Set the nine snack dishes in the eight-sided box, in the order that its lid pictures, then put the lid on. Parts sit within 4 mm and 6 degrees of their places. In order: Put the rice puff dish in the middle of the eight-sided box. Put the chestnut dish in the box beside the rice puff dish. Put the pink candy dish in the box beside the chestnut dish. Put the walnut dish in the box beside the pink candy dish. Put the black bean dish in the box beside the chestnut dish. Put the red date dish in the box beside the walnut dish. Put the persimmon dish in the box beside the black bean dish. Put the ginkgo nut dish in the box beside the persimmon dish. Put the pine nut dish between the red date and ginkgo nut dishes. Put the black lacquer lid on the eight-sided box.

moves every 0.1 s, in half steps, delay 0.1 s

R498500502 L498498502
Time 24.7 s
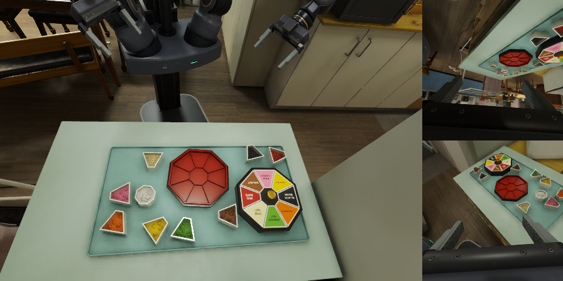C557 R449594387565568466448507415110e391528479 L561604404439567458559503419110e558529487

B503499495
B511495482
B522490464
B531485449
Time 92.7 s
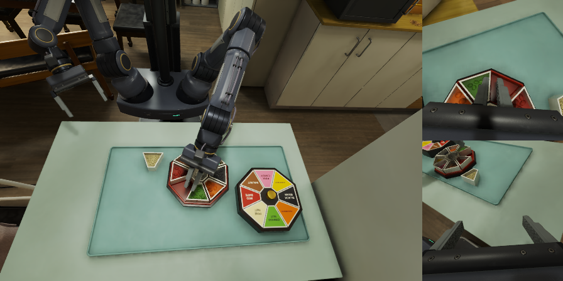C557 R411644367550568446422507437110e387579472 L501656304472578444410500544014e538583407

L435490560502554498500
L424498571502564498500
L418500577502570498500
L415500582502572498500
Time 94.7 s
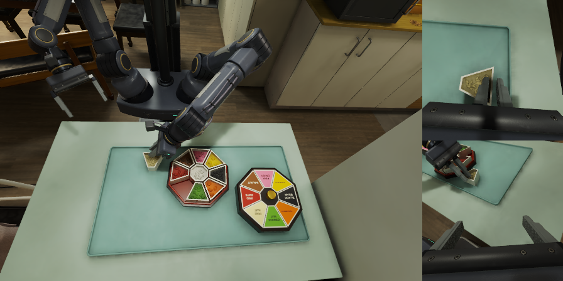C557 R411645366550568446422507437110e387579472 L465666338441581498495500600014e545593398

hold
hold
L500494502
L500470500
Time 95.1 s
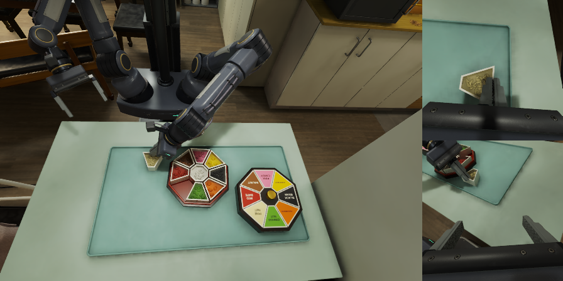C557 R411645367550568446422507437110e387579472 L465666338441581498495500600002e545593398

L500442500498498500500
L504432496498488500500
L507440487500476500500
L514462475500460500500
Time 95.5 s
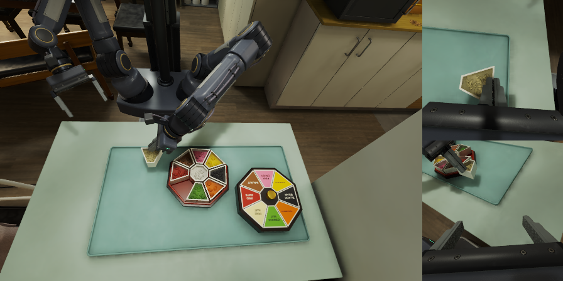C557 R411644367550568446422507437110e387579472 L466656337442581494489500599002e545589402

L519482464500444500500
L525494460500432500500
L528496457500428500500
L530498457498426500500
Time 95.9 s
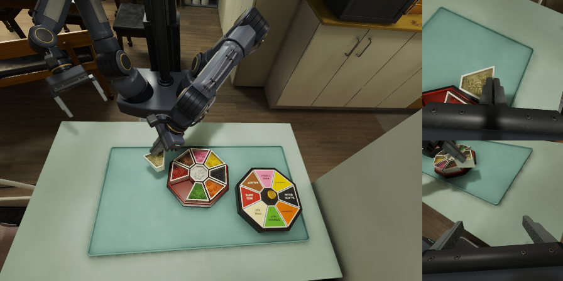C557 R411645367550568446422507437110e387579472 L470652329450581471450500586002e541583409

L530498457498424500500
L531498459500424500500
L533498459500424500500
L535498461500424500500
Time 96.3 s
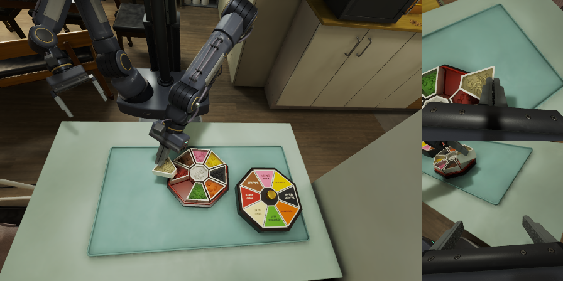C557 R411645367550568446422507437110e387579472 L476652321469581450415500553002e531578413

L535498461500422500500
L535498463500422498500
L535498465498422498500
L535498467498422500500e425516466
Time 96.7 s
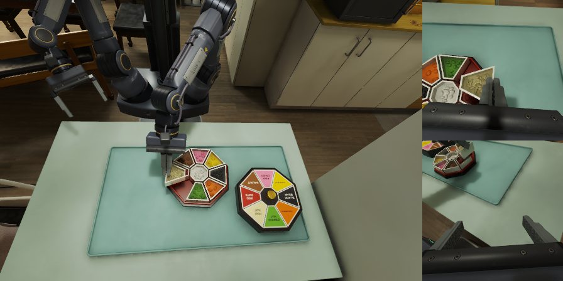C557 R411645367550568446422507437110e387579472 L484652311504581442400500494002e515576412

L535498469500424500500
L532500473500432500500
L524500478500440500500
L519506486498456500500
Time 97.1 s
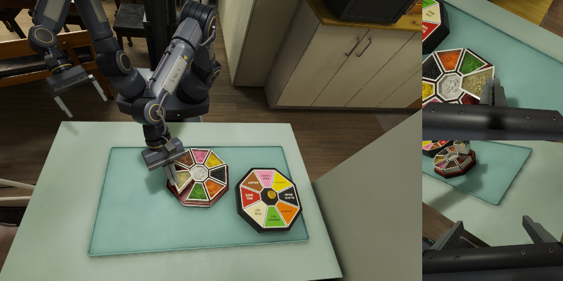C557 R411645366550568446422507437110e387579472 L490652305530581450414500449002e500580404

L513512493500472500500
L508508497500486500500
hold
hold
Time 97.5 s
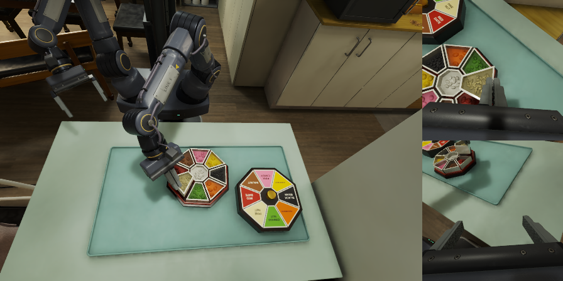C557 R410645367550568446422507437110e387579472 L492654303541581458429500430002e494585399

hold
L502514500
L504532500
L504540500
L502534502
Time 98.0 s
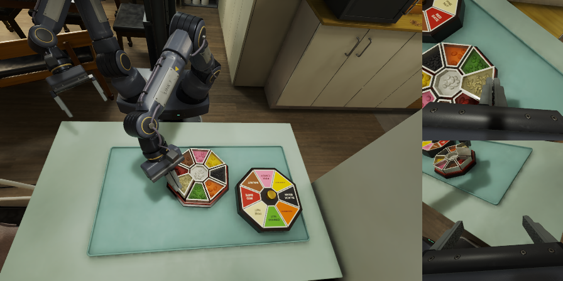C557 R410645367550568446422507437110e387579472 L493656303541581458429500430002e493586398

L502526502
L502518502
L500510502
L500506502500500500512
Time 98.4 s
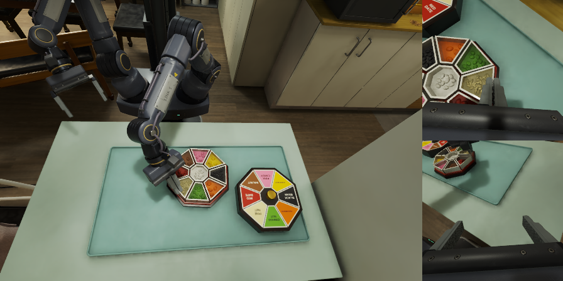C557 R410645367550568446422507437110e387579472 L493664302541581458429500430002e492587396

hold
hold
hold
hold
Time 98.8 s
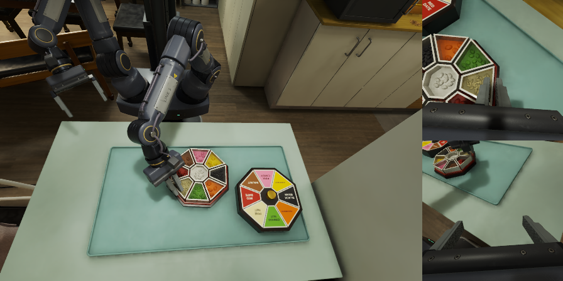C557 R410645367550568446422507437110e387579472 L493664303541581458429500430014e492588396

hold
L500476502500500500534
L504452502
L518438502498502500500
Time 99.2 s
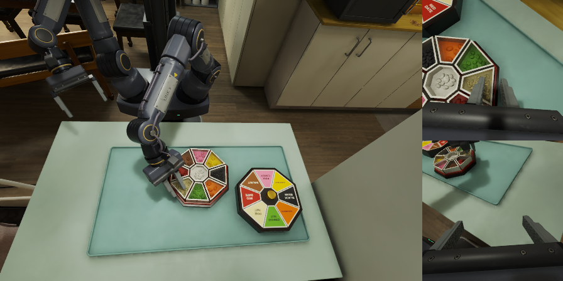C557 R410645366550568446422507437110e387579472 L493662302541581458429500430035e492587396

L536442501500504500500
L566454500500504500500
L590470498498506500500
L606486499498508498500
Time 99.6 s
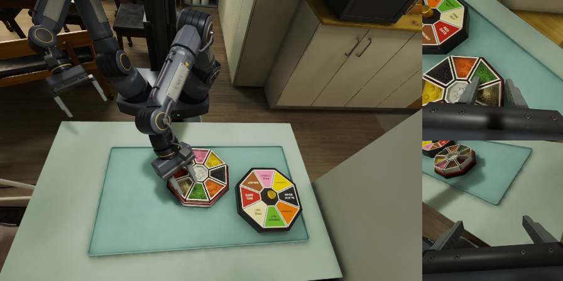C557 R410645367550568446422507437110e387579472 L503651302540581457427500432048e498583400

L614494500498508498500
L618498500498508498500
L616498500498508498500
L614498500498508498500
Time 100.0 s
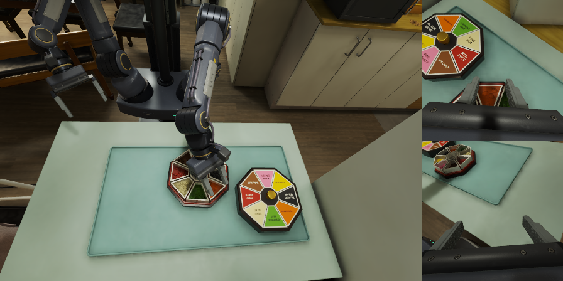C557 R411645367550568446422507437110e387579472 L527650302538580453423500437048e511580403

L614498500498510498500
L618498500498510498500
L614500498498508498500
L602502499498506498500
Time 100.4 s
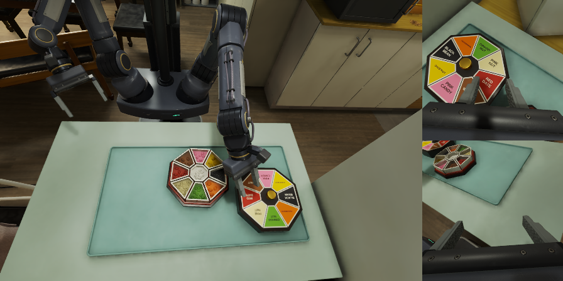C557 R411644367550568446422507437110e387579472 L551650301536579450418500442048e524580405

L590506500498506498500
L564510500498506500500
L542512500
L520506500
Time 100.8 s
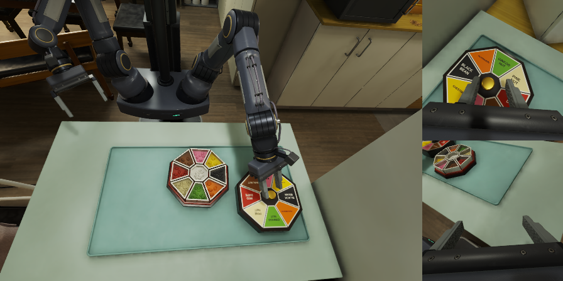C557 R411644367550568446422507437110e387579472 L568652301534578447416500446048e533582405

hold
hold
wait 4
L498498502
hold
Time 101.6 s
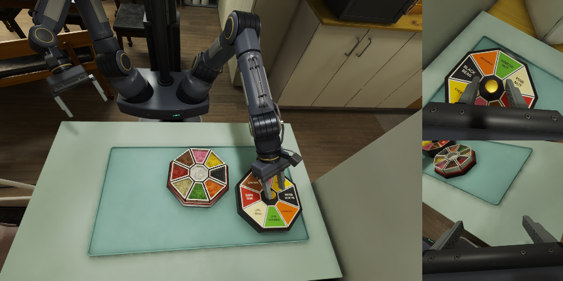C557 R411644367550568446422507437110e387579472 L570653301534578447416500446048e534583405

hold
hold
L502518500
L502534500
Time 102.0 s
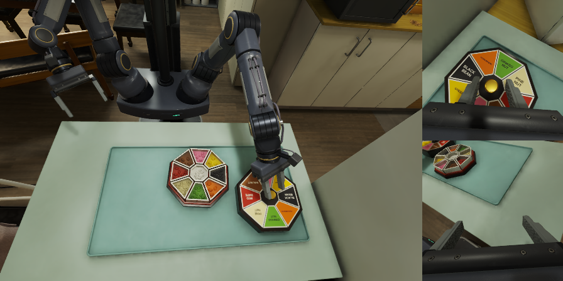C557 R411644367550568446422507437110e387579472 L569653301534578447416500446048e534583405

L502540500
L502532502
L502522502
L500512502
